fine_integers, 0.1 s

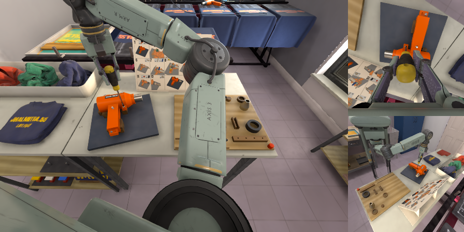R 566 399 236, -2 -1 -100, -70 71 1, 30. Base. Head 20 50. Camera 228 26 536, 60 22 -77, 34 -94 0
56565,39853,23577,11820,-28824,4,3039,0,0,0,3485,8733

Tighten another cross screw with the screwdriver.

56640,39934,23077,9484,-29768,-23,2152,-6,-11,-1,3493,8729
